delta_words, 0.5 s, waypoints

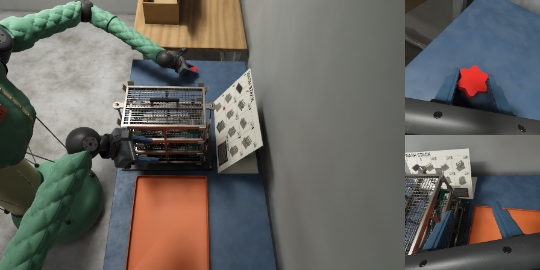R -119 784 428, 74 61 26, 33 0 -94, 60. L 15 1199 1192, 74 61 27, 35 0 -94, 41. Base. Camera 1221, 5 85 53, 100 -5 0

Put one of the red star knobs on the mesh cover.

R right 0 tipaway 0 L right 2 up 53 near 13 tipaway 0 close 10 B500500500
